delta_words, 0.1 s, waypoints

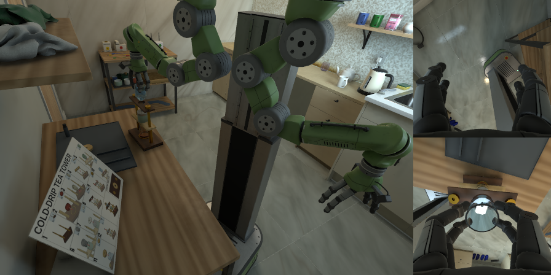R -312 468 1092, 0 100 0, -70 0 72, 41, tips 19 -28 146, 18 29 146, -18 29 146, -18 -29 146. L 486 554 465, 0 100 0, -100 0 -3, 126, tips 18 74 147, 18 -74 147, -18 -74 147, -18 74 147. Base. Camera 791, 4 57 82, 100 -7 0

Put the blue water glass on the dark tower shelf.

R down 5 ccw 1 close 15t500509497i500485496m500485496r500515496 L right 0 tipaway 0 B500501500
